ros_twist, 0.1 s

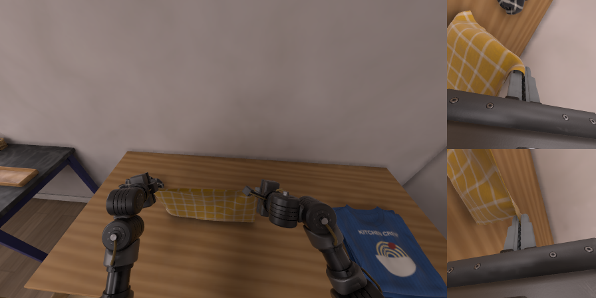R 536 -76 1092, 72 21 -66, 69 -9 72, 2. L 522 339 1089, 76 14 -63, 57 32 76, 2. Base. Head 7 41. Camera 134 9 1648, 75 9 -66, 12 -99 0

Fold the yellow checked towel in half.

right_twist: {linear: {x: -0.098, y: -0.006, z: -0.078}, angular: {x: 0.05, y: 0.11, z: -0.02}}
right_gripper: {position: 0.000}
left_twist: {linear: {x: -0.102, y: -0.006, z: -0.082}, angular: {x: -0.02, y: 0.08, z: 0.03}}
left_gripper: {position: 0.001}
cmd_vel: {linear: {x: 0.000, y: 0.000}, angular: {z: 0.00}}
head: {pan: 0.00, tilt: 0.00}
